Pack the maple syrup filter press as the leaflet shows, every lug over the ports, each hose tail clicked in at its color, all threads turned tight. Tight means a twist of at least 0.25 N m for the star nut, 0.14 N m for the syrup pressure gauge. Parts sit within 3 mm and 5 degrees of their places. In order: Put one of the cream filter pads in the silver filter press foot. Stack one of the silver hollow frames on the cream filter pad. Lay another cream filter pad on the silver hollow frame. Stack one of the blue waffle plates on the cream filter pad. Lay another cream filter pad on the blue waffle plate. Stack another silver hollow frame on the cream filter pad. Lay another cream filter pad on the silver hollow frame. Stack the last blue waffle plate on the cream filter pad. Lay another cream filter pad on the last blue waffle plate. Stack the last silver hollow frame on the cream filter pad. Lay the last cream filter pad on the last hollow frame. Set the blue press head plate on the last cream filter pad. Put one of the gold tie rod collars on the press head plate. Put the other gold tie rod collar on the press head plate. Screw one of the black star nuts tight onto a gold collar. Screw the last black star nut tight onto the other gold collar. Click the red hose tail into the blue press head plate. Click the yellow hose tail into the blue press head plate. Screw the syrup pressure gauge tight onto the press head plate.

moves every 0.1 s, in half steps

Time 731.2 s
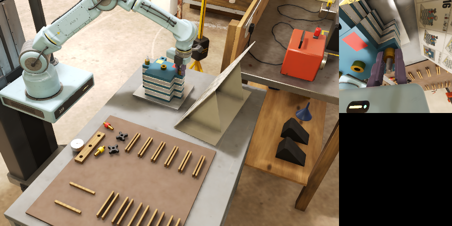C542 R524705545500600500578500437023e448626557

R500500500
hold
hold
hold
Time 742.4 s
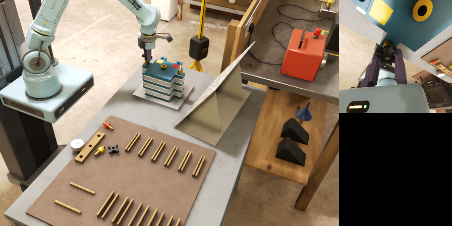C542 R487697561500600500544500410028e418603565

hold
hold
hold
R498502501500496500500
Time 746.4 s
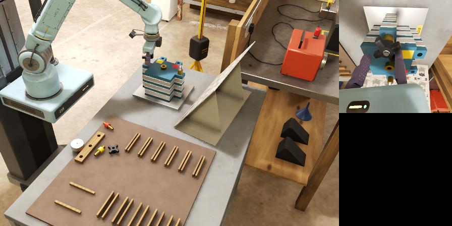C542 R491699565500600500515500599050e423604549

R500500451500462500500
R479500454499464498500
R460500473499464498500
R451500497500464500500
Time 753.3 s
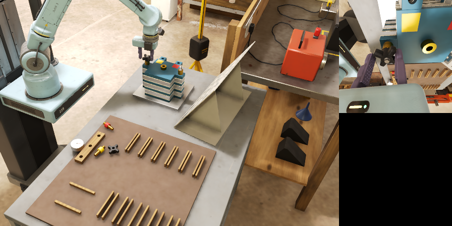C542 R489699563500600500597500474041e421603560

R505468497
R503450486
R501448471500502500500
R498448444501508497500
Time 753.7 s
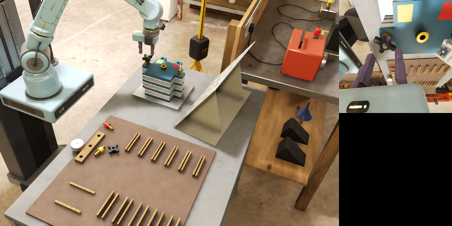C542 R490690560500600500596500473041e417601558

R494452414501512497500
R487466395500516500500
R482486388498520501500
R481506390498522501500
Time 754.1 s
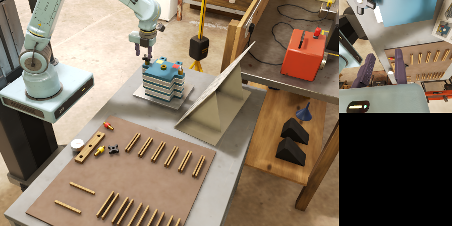C542 R487682538501600500592499462041e413598551

R478520396498524501500
R477532406498524501500
R478536415498520501500
R476540412498522501500
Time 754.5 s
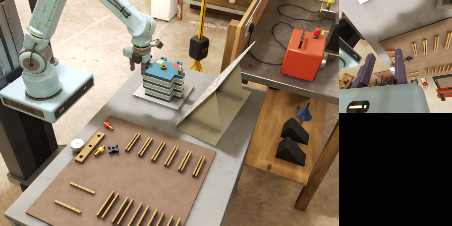C542 R482688517500600499585499447041e415599544

R473546404498526501500
R468552400500528500500
R467556398500530500500
R470552410500528500500
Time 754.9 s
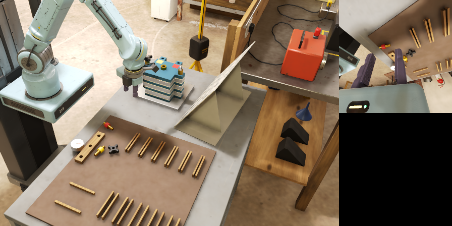C542 R476700495499600499571500430041e421604536

R474546429500524500500
R471546431500524500500
R467554421500528500500
R464560412500532500500
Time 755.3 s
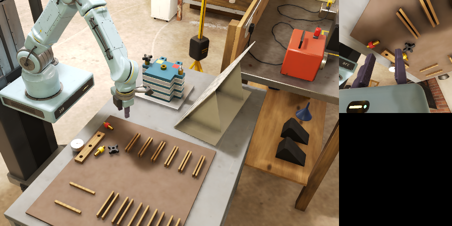C542 R469711478499600499556500417041e427609526

R461562411501532497500
R460558417501530497500e513536430
R466550427501526497500e509534438
R478534453499518498500e505526459
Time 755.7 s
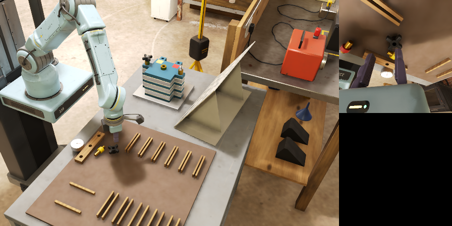C542 R461724459500600500535500406041e431618511

R491514482500508500500
R499502498
hold
hold
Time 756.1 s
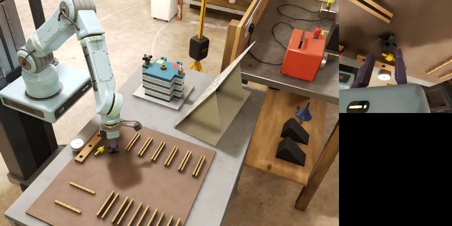C542 R460726457500600500532500405041e431619509

R500510500500502500500
R501528502500506500500
R501538502
R500538500500504500500
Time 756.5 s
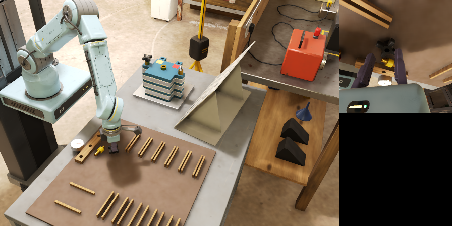C542 R460732457500600500529500404041e433622508

R500532500
R502526499
R500518500
hold
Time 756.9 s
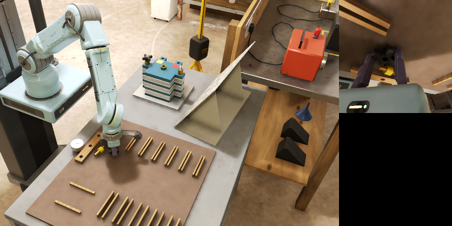C542 R460737457500600500528500404041e435625506

hold
R501500502500500500460
hold
R500500500
hold
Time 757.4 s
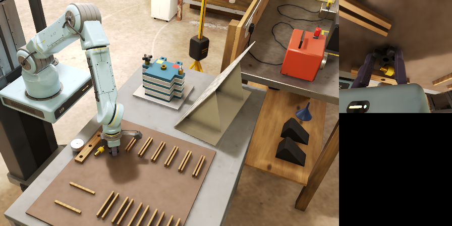C542 R460737457500600500528500404041e436625506

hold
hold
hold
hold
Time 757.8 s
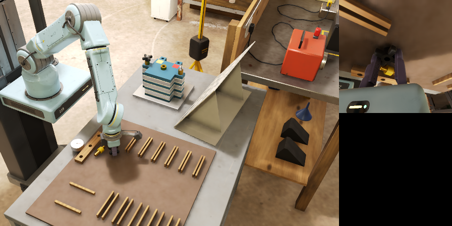C542 R460737457500600500528500404029e435625506

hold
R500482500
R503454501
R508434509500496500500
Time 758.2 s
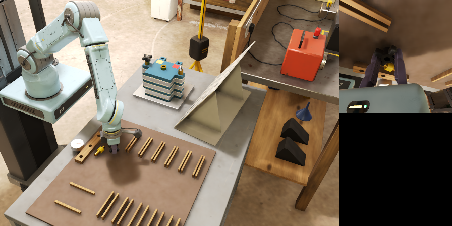C542 R461732457500600500528500404030e434623508

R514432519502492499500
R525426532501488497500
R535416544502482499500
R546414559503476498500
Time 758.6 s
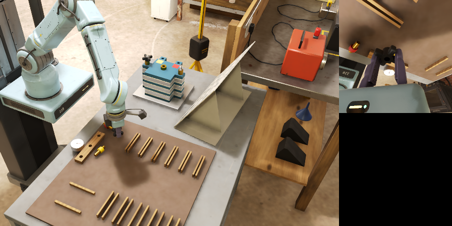C542 R466715464501600501538501407029e429614517

R553422566503472498500
R555434569503468501500
R554448568503468501500
R555460565503468501500
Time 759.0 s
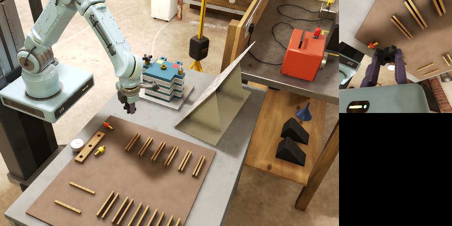C542 R477700479501600504558502418028e426608526

R556464567501468502500
R558466575500464500500
R563466583500458500500
R566466586500454500500
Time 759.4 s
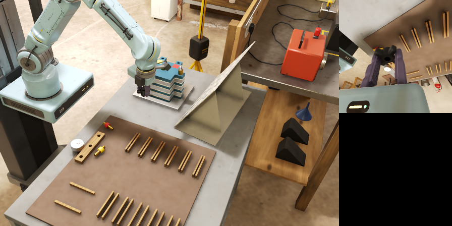C542 R490692496500600504578503438028e427608533

R564468587500452500500
R552472576497458499500
R543480561497466499500
R541486559499466498500
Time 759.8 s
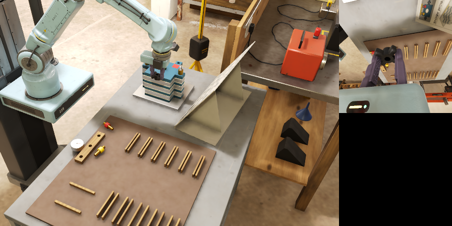C542 R502686512499600502594502466028e430609538

R548486569499460498500
R556490586497452499500
R561498594497448499500
R561508594499448498500
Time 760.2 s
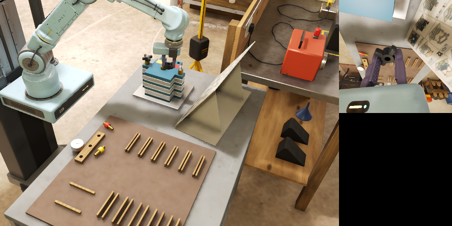C542 R514684530499600501600501501028e436614544

R560514592501448497500
R549514575499456498500
R534512554499468498500
R519508531501482497500
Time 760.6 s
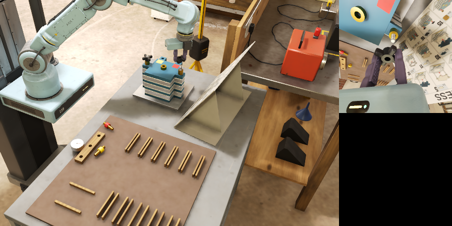C542 R524687547500600500594501533028e444621549

R507504512
hold
R499498498500500500500
hold
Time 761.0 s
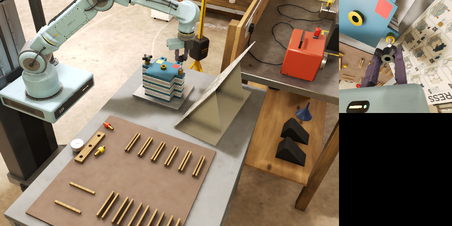C542 R525687549500600500593500536028e445622550

hold
R500506500
R502514499
R502518499
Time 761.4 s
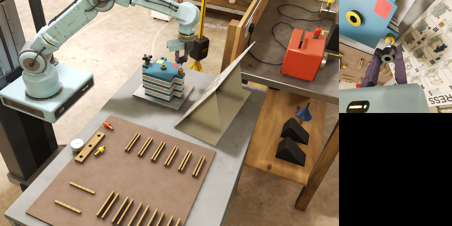C542 R526689548500600500593500536028e445623550

R500514500
R498510501
R500512500
R500512500
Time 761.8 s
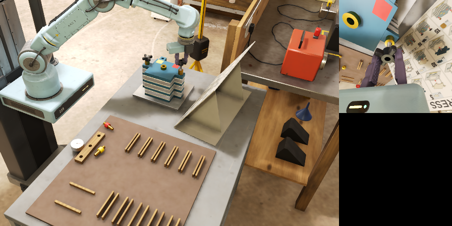C542 R526692548500600500593500536028e446623550

R500512500
R500510500
hold
hold
R500500500
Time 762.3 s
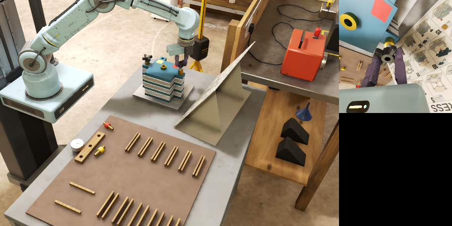C542 R526694548500600500593500536028e446624550

R500510500
R500518500
R500518500
R500512500
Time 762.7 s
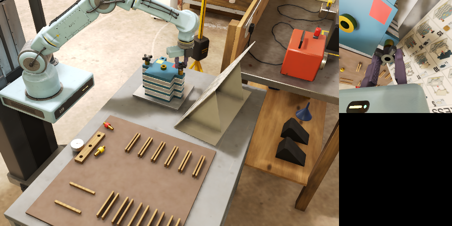C542 R526697548500600500593500536028e447624550

R500506500
hold
hold
R501502494500548500500
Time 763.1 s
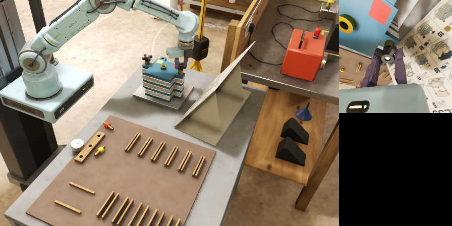C542 R526697548500600500593500536028e447624550

R502502487500596500500
R499502487500614500500e501502516
R496502486500616500500
R493502488500614500500
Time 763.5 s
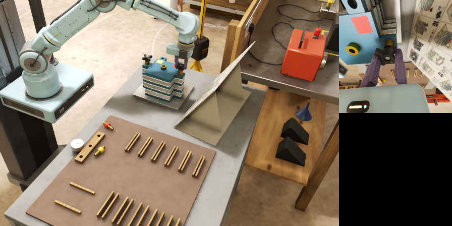C542 R526697546500600500591500459028e447625553

R491502489500614500500
R489502493500616500500
R488502496500608500500
R492502498500566500500
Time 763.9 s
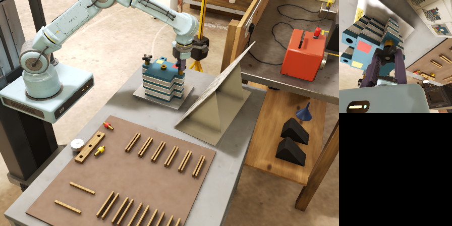C542 R523697544500600500529500404028e446625560

hold
hold
R500502500500500500500
R500502500500500500522
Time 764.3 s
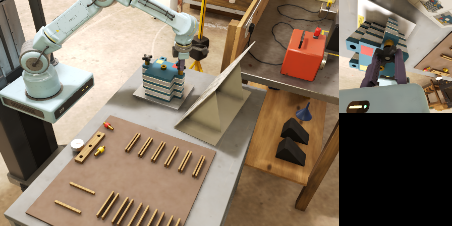C542 R523697544500600500519500402028e446625560

hold
hold
hold
hold
